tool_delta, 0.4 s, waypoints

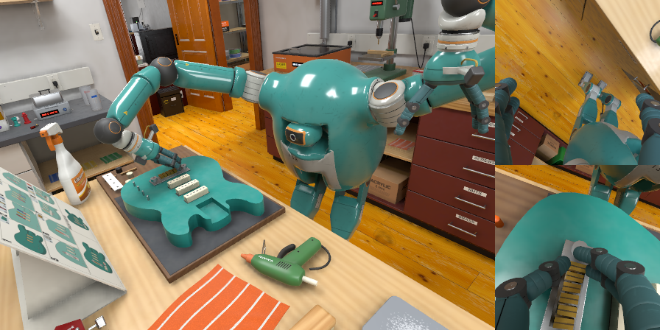R -283 445 865, 54 73 41, 78 -26 -57, 9, tips 0 -16 145, 12 4 145, -12 15 147. L 361 263 570, 0 100 0, -99 0 13, 126, tips 0 75 145, 12 -74 147, -12 -74 147. Base. Camera 1397, -5 48 88, 99 11 0

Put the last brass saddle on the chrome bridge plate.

R497499503501500500491t500503499i500500500m500495498 B500500500
